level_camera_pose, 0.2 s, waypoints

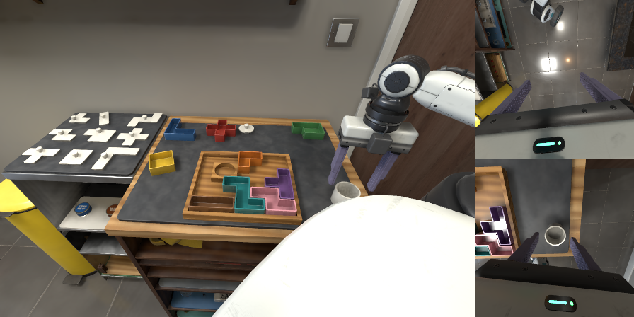R 283 391 378, 0 100 0, 97 0 -23, 82. L -467 355 -223, 0 100 0, 1 0 -100, 128. Base. Head -48 40. Camera 481, 0 64 77, 100 0 0
R571598345500600500597500477082 L383589194500600500501500400128 B500500500 E500500

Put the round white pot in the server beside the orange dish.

R571602345 E501500
